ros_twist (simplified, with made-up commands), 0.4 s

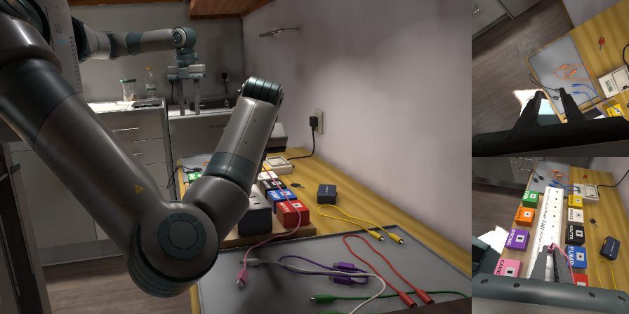R 498 -36 114, 0 60 -80, 100 0 0, 14. L 398 491 213, -1 0 -100, 94 -35 -1, 46. Base. Camera 334 -862 400, 16 95 -26, 98 -18 -6

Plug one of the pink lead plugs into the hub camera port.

right_twist: {linear: {x: 0.001, y: -0.003, z: -0.025}, angular: {x: 0.03, y: 0.00, z: 0.00}}
right_gripper: {position: 0.000}
left_twist: {linear: {x: 0.000, y: 0.000, z: 0.000}, angular: {x: 0.00, y: 0.00, z: 0.00}}
left_gripper: {position: 0.045}
cmd_vel: {linear: {x: 0.000, y: 0.000}, angular: {z: 0.000}}
